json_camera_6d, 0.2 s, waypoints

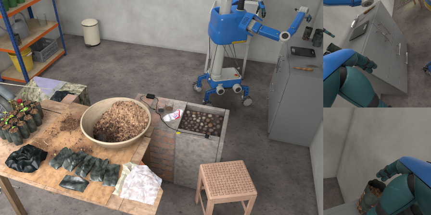R 1418 -853 2857, 2 51 86, 91 -36 20, 96, tips 15 -9 124, 21 101 126, 4 104 126. L 1088 -1030 3162, -1 77 63, -36 -59 72, 96, tips 15 12 123, 21 -106 124, 4 -106 125. Base. Camera 2137, 0 -77 -63
{"right": {"position": [1.418, -0.853, 2.857], "rotation": [-0.409, -0.780, 0.473, 0.913, -0.359, 0.196], "gripper": 0.096, "thumb": [0.015, -0.009, 0.124], "index": [0.021, 0.101, 0.126], "middle": [0.004, 0.104, 0.126]}, "left": {"position": [1.088, -1.030, 3.162], "rotation": [-0.934, 0.222, -0.279, -0.356, -0.594, 0.721], "gripper": 0.096, "thumb": [0.015, 0.012, 0.123], "index": [0.021, -0.106, 0.124], "middle": [0.004, -0.106, 0.125]}, "base": [0.000, 0.000, 0.000]}

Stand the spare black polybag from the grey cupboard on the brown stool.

{"right": {"position": [1.446, -0.850, 2.864], "rotation": [-0.490, -0.687, 0.536, 0.872, -0.385, 0.304], "gripper": 0.096, "thumb": [0.015, -0.009, 0.125], "index": [0.021, 0.103, 0.126], "middle": [0.004, 0.104, 0.126]}, "left": {"position": [1.088, -1.030, 3.162], "rotation": [-0.934, 0.222, -0.279, -0.356, -0.594, 0.722], "gripper": 0.096, "thumb": [0.015, 0.012, 0.123], "index": [0.021, -0.106, 0.124], "middle": [0.004, -0.106, 0.125]}, "base": [0.000, 0.000, 0.000]}
